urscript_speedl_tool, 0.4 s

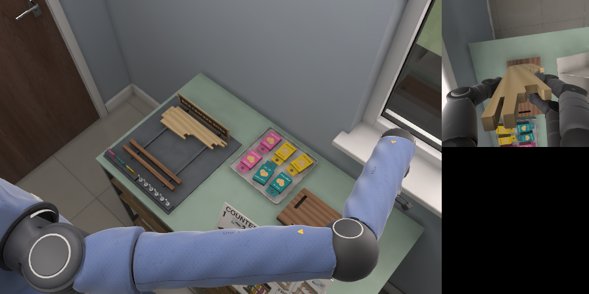R 449 1352 579, 5 99 -10, -81 -2 -58, 41, tips 0 -34 176, 15 44 179, -15 16 173. Base. Camera 1620, -4 85 53, 100 4 0

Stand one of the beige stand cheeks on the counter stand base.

speedl(in_tool([-0.001, -0.001, 0.022, 0.00, 0.00, 0.00]), a=5)
rq_move(211)
set_thumb([0.000, 0.000, 0.000])
set_index([0.000, 0.000, 0.000])
set_middle([0.000, 0.000, 0.000])
set_base([0.000, 0.000, 0.000])
